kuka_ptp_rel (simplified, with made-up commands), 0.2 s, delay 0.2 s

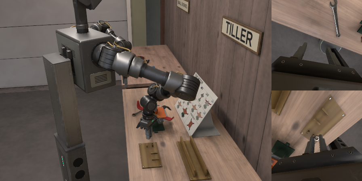R joints 66 47 -119 133 -63 -44 54, 253 -297 934, 0 0 -100, -90 -44 0, 16. L joints 89 37 -117 114 -65 -11 -36, 441 261 1018, 0 0 -100, -35 -94 0, 64. Torso joints 937. Base. Camera -485 -1333 1808, 49 77 -42, 83 -55 -4

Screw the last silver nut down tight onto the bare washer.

R: PTP_REL {A1 4.11, A2 -5.57, A3 0.74, A4 -0.94, A5 -1.87, A6 5.00, A7 -11.66}
R: GRIP(7.3)
L: PTP_REL {A1 -0.05, A2 0.08, A3 -0.02, A4 -0.11, A5 0.08, A6 0.01, A7 -0.19}
